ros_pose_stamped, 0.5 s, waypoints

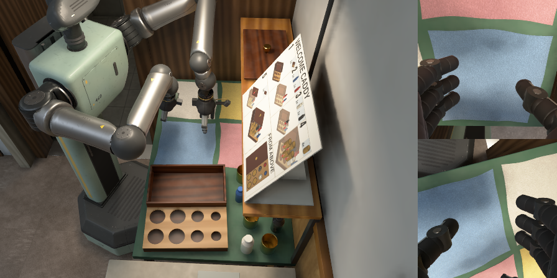R 298 131 984, -27 29 -92, -20 92 35, 63, tips 0 -42 145, 23 39 146, 0 39 146, -23 39 146. L 455 173 940, 0 -1 -100, 36 -93 1, 63, tips 0 41 145, 23 -39 147, 0 -39 147, -23 -39 147. Base. Camera 908 -696 2065, -28 55 -78, 89 45 0
right_pose: {position: {x: 0.2983, y: 0.1313, z: 0.9836}, orientation: {x: 0.125, y: -0.971, z: -0.163, w: 0.118}}
right_gripper: {position: 0.0632}
right_thumb: {thumb_x: 0.0000, thumb_y: -0.0418, thumb_z: 0.1449}
right_index: {index_x: 0.0230, index_y: 0.0391, index_z: 0.1464}
right_middle: {middle_x: 0.0000, middle_y: 0.0391, middle_z: 0.1464}
right_ring: {ring_x: -0.0230, ring_y: 0.0391, ring_z: 0.1464}
left_pose: {position: {x: 0.4545, y: 0.1727, z: 0.9401}, orientation: {x: 0.983, y: 0.183, z: 0.000, w: 0.004}}
left_gripper: {position: 0.0630}
left_thumb: {thumb_x: 0.0000, thumb_y: 0.0415, thumb_z: 0.1449}
left_index: {index_x: 0.0230, index_y: -0.0392, index_z: 0.1468}
left_middle: {middle_x: 0.0000, middle_y: -0.0392, middle_z: 0.1468}
left_ring: {ring_x: -0.0230, ring_y: -0.0392, ring_z: 0.1468}
base: {forward: 0.0000, left: 0.0000, turn_left: 0.000}

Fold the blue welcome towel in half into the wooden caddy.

right_pose: {position: {x: 0.3006, y: 0.1072, z: 0.8855}, orientation: {x: 0.190, y: -0.982, z: -0.001, w: 0.004}}
right_gripper: {position: 0.0633}
right_thumb: {thumb_x: 0.0000, thumb_y: -0.0415, thumb_z: 0.1457}
right_index: {index_x: 0.0230, index_y: 0.0395, index_z: 0.1464}
right_middle: {middle_x: 0.0000, middle_y: 0.0395, middle_z: 0.1464}
right_ring: {ring_x: -0.0230, ring_y: 0.0395, ring_z: 0.1464}
left_pose: {position: {x: 0.4544, y: 0.1666, z: 0.8830}, orientation: {x: 0.981, y: 0.193, z: -0.003, w: 0.004}}
left_thumb: {thumb_x: 0.0000, thumb_y: 0.0411, thumb_z: 0.1449}
left_index: {index_x: 0.0230, index_y: -0.0396, index_z: 0.1469}
left_middle: {middle_x: 0.0000, middle_y: -0.0396, middle_z: 0.1469}
left_ring: {ring_x: -0.0230, ring_y: -0.0396, ring_z: 0.1469}
